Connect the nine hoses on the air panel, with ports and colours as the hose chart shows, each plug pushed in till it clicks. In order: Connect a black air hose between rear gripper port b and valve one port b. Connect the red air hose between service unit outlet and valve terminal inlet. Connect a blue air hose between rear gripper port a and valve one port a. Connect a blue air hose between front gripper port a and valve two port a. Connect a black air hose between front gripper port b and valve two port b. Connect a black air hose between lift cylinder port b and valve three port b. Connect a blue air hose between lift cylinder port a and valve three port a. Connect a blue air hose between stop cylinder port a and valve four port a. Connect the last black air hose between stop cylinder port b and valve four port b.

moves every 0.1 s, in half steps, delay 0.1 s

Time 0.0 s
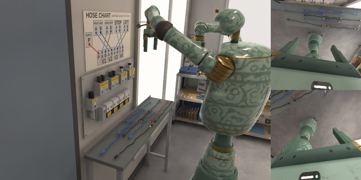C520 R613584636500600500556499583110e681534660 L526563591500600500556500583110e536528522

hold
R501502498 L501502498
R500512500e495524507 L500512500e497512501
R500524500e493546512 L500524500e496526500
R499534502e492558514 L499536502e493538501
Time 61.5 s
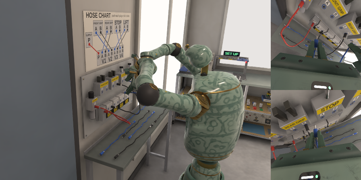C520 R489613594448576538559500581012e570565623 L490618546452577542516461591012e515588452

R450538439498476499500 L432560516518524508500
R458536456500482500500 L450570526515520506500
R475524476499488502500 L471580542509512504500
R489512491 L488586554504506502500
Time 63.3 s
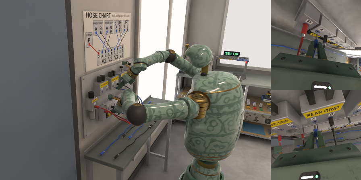C520 R477622579441577526541500591012e561575616 L471655565458566562537450578012e505611460

R499492506500496500500 L493492497501500503500
R496494505 L491494501
R491498505 L489498504
R487500505 L489498506
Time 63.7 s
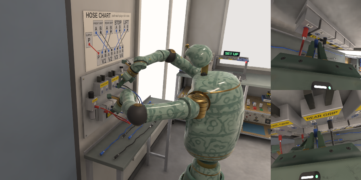C520 R476621581441577525539500592012e561575617 L469654565457565562537450578012e505611460

R486500507 L489498506
R484498506 L486498507
R483500508 L483500508
R486500507
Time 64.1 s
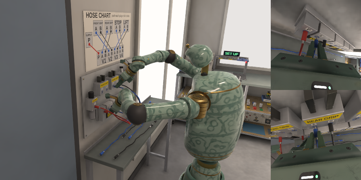C520 R474621582441577525539500592012e560576616 L467654566457566562537450578012e505611461

R489500504499498502500
hold
R492500503
L494500504
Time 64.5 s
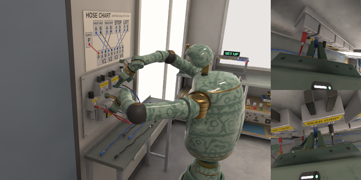C520 R473621582441577524539500592012e560576616 L466654566457566562537450578012e505611462

R487502505502500505500 L489502506501500503500
R482502507503500508500 L483502508502498505500
R479500508499498502500 L481502509500500500500
R476500509496498494500 L481500509498504495500
R473500512498498499500 L476502511
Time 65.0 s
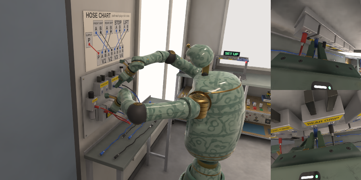C520 R473621582441577525539500592012e560577616 L466654566458566562537450578012e504611463

R468502513503498508500 L472502514502498505500
R470502513 L474504515504496506500
R466502514 L470502515
R465502515
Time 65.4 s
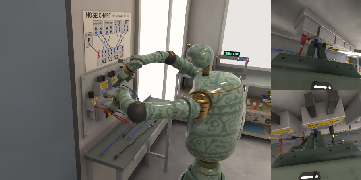C520 R472620583443579524539500592012e559578615 L465654567459567562537450579012e504610464

L470502515
hold
hold
R479502508 L483500510e500496500
R492500503 L494500504
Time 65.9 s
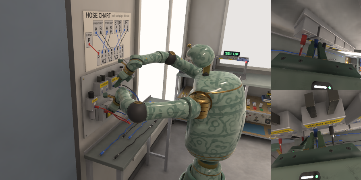C520 R472620583443579524539500592012e559578614 L465654567459567562537450578012e504610464

R500500500 L500498500
R503498499 L504498500
R503498499 L504498500
hold
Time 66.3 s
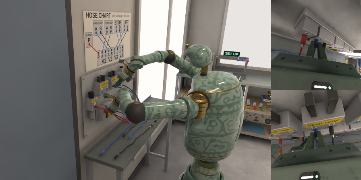C520 R472621583441577524538500592012e560576616 L465654567458566562537450578012e504610463

hold
hold
R505498498
R506498496
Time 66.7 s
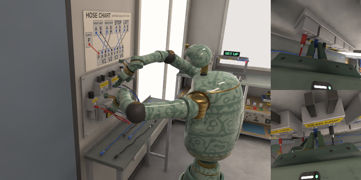C520 R472621583441577524538500592012e560576616 L465654567457566562537450578012e504610462

R507498494
R507498494500500500500
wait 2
R506498496500500500512 L504498500500500500512
hold
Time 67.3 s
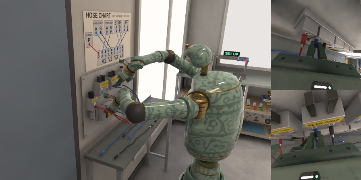C520 R472621583440576525538500592012e560576616 L465654567457566562537450578012e504610462

L503498499
hold
hold
L500500500
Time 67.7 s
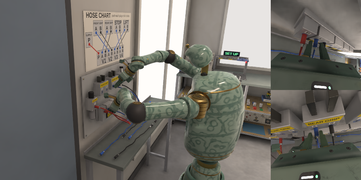C520 R473620582440576525538500592024e560576616 L465654567457566562537450578024e504610462

hold
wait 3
R500498500
R499498502
R499500502
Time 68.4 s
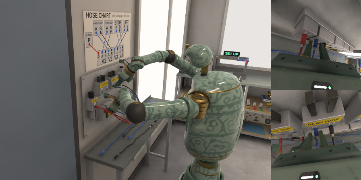C520 R472620582440576525538500592024e560576616 L465654567457566562537450578024e504610463

R499500502
hold
hold
R510490498 L508492492
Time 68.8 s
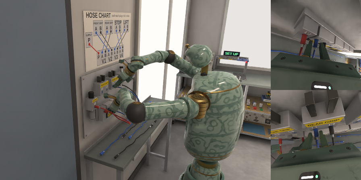C520 R472621583441576525538500592024e560576616 L465654567457566562537450578024e504610463

R516482494 L512482483
R522478490 L517462470
R522478490 L518446458
R516484494 L512432451
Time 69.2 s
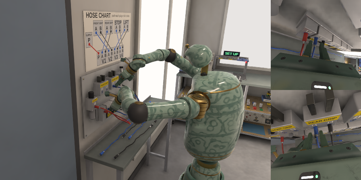C520 R475617581440576525538500592024e562574616 L468648562457565562537450578024e506608459

R508490497 L508424447
R505494504 L504422445
R508492512498504499500 L497426440498498499500
R516486529498510499500 L487438429496490500500
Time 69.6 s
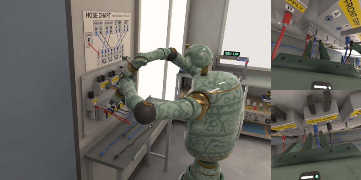C520 R477615581441577525539500592024e563572617 L469633550457565562537450578024e513604449

R525482548497518501500 L475454415496484500500
R536492568497526501500 L464476406494478499500
R543508582496530500500 L459500402492474499500
R545528589496532500500e523502558 L457526408492474499500
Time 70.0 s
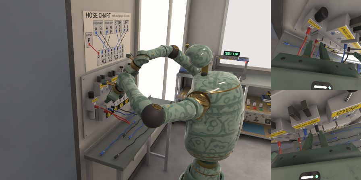C520 R483613593444577532552503585024e567569623 L463625532450568554526453584024e520603440

R545548589496534498500 L458544416490472498500e525516476
R544564584494536498500 L460562426490472498500e516512483
R543570577494534498500 L464572437490474498500
R540580569496534498500 L468582443489474495500
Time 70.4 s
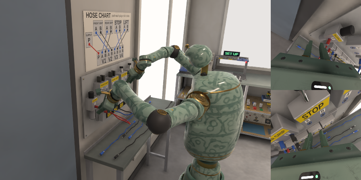C520 R493624612454578541572506569024e572570635 L454636515442572539509458590024e525606434

R536586563496536498500 L470586448489474495500
R534592554497538497500 L472590453488474497500
R530594546497538497500 L477590457488472497506
R525594537498538499500 L480588465490472498500
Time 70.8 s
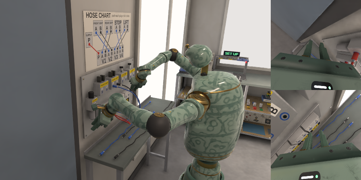C520 R500644624467580550588507547024e571577642 L448655504438576521490466593027e525610434

R522594531500538500500 L483588473490472498500
R519596521500538500500e468562497 L492588483488472497500e465508535
R517594512500538500500 L498584495488472497500
R513590501500538500500 L504576506488472497500
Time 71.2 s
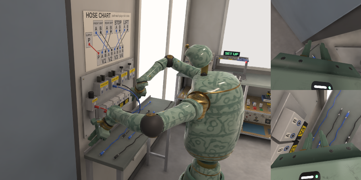C520 R505665630483580557598507520024e565589643 L445675499438578501469474591030e519612439

R508584491502536501500 L513570516487472499500
R506578476503536499500 L523560532487472499500
R500572465504536500500 L535548545487472499500
R496562459504534500500 L543536558489474500500
